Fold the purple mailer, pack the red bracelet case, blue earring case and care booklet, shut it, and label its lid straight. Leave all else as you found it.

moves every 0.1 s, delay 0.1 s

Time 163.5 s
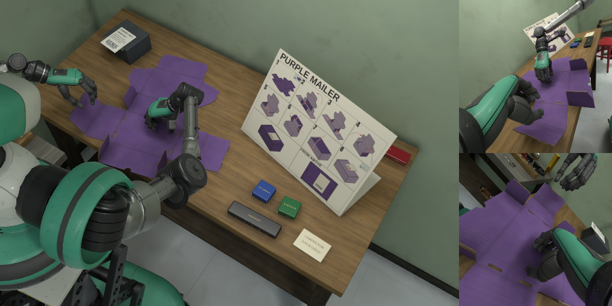C557 R443822482500600501405500533041t515519624i521574625m504576625r487576622l472578610e469755397 L386797488533593483407529477023t515472625i521435626m504434626r488434621l472432609e291752433

Rm500499501 L488506504514512494500i500499500r500499500l500499500
Rt501496501 L487506505513512493500t500502500i500499500m500498500r500499500l500498500
L487506505513511493500m500499500
L487507505514511493500i500499500m500499500r500499500
Ri500502500 L487506506514512494500
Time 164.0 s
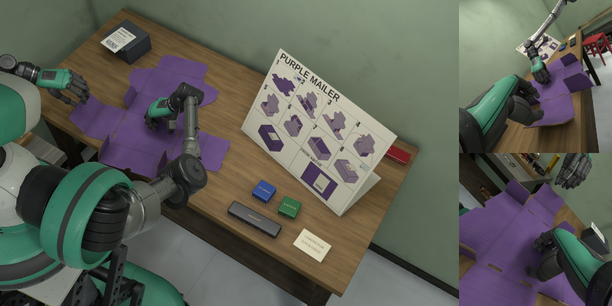C557 R443822482499600501405499533041t515519624i521574625m504576625r487576622l472578610e469755397 L380800491543590499410543505026t514474625i521433626m504432626r488432622l472430609e291756429

L488506506513512494500t501501500i500498500m500499500r500499500l500499500
L488506506513511493500
Ri500502500 L491509504513511494500t500501500m500499500r500499500l500499500
Rt501496501 L494513503512510495500t500501500
L498512502508507496500
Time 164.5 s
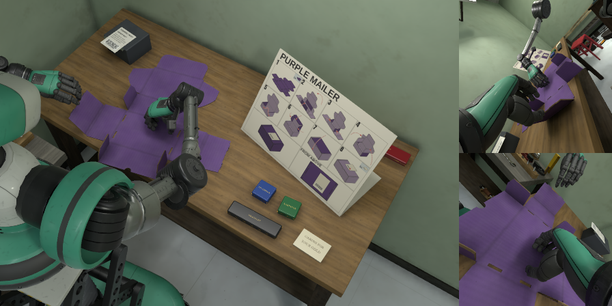C557 R443822482500600501405500533042t515519624i521575625m504575625r487576622l472578610e469755397 L373803494555583510420549535029t515475625i521431626m504431626r488431622l472429609e294760428

Ri500501501
hold
Ri500499500
hold
L503505500500500500500
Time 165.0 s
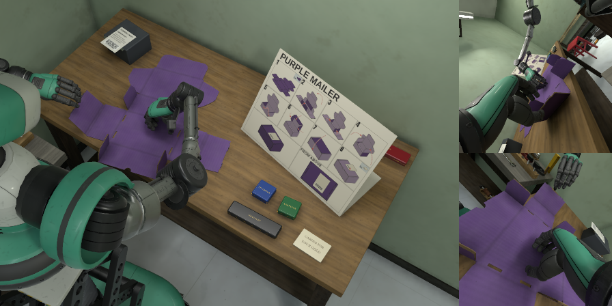C557 R443822482500600501405499533042t515519625i521576626m504575626r487576622l472578610e469755397 L373806494559580513425549544029t515476625i521431626m504431626r488430622l472429609e297761428

L508514499
L511520498500500499500t500499500i500501500m500501500r500501500l500501500e510506502
L512521498
L509516499499500499500
L505508500
